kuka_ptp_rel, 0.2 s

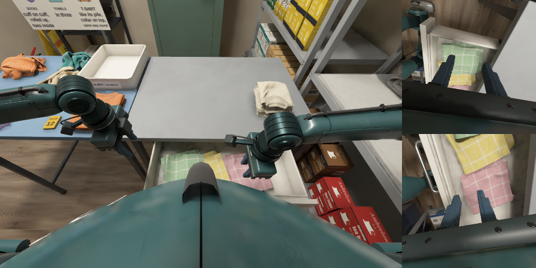R joints 82 49 -106 132 66 -71 -4, 323 -138 887, 9 11 -99, 100 3 9, 30. L joints 84 63 -97 125 80 -72 -28, 378 216 930, 8 -14 -99, 100 0 8, 50. Torso joints 427. Base. Head 0 53. Camera 104 0 1346, 61 0 -79, 0 -100 0

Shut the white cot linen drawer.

R: PTP_REL {A1 -1.47, A2 -3.30, A3 -0.41, A4 2.05, A5 -2.41, A6 -2.69, A7 6.02}
